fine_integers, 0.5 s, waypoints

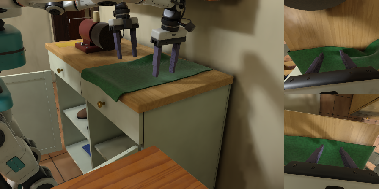R 569 -339 899, -1 13 -99, -100 0 1, 70. L 568 -74 901, -1 -20 -98, 100 -1 -1, 70. Camera -40 -1062 1226, 52 75 -41, 82 -57 1
56921,-33857,89925,-21565,21537,1496,6980,56824,-7419,90057,21254,21146,-2193,6968

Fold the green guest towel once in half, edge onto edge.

58137,-33978,89921,-21540,21526,1398,6980,57887,-7471,90077,21222,21097,-2018,6968
